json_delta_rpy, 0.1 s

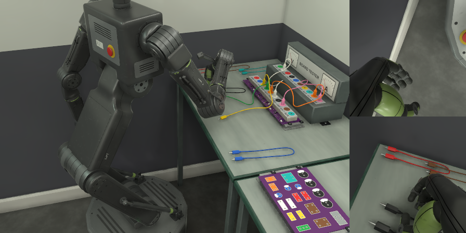R 443 -6 824, -22 18 -96, 64 77 0, 12, tips 18 28 107, 18 66 108, 6 44 74, -10 40 66, -21 39 59. L -161 304 438, -69 -32 -65, -40 -58 71, 36, tips 15 -21 124, 21 -72 126, 4 -73 125, -12 -73 122, -27 -75 109. Base. Camera -649 -1121 1668, 52 65 -55, 77 -63 -1

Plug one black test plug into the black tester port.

{"right": {"position": {"x": -5.3, "y": 5.6, "z": -6.3}, "grip": 0.13}}
